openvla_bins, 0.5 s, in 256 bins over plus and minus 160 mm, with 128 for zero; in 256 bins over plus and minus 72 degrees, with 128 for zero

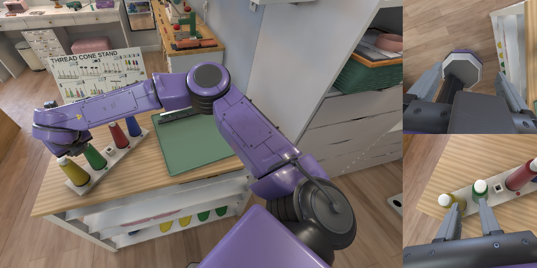R -395 45 567, -40 31 86, 66 -55 51, 33. L -459 266 314, 0 67 74, 23 -72 65, 94. Base. Camera 639, 0 -67 -74

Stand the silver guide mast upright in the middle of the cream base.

179 113 163 113 156 143 81 128 128 128 128 128 128 255 128 128 128
